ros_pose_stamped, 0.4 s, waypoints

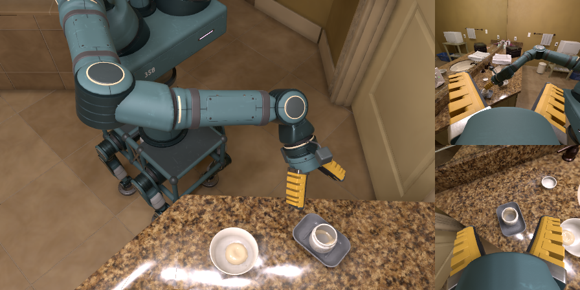R 724 -118 163, 69 -13 -71, -19 -98 0, 80. L 540 195 470, 18 -98 -7, -98 -18 -11, 87. Camera 834 -550 890, -39 42 -82, 72 70 2
right_pose: {position: {x: 0.7240, y: -0.1180, z: 0.1629}, orientation: {x: 0.920, y: -0.086, z: 0.381, w: 0.035}}
right_gripper: {position: 0.0803}
left_pose: {position: {x: 0.5404, y: 0.1952, z: 0.4700}, orientation: {x: 0.537, y: -0.496, z: 0.548, w: 0.407}}
left_gripper: {position: 0.0870}

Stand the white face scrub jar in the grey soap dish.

finished: true
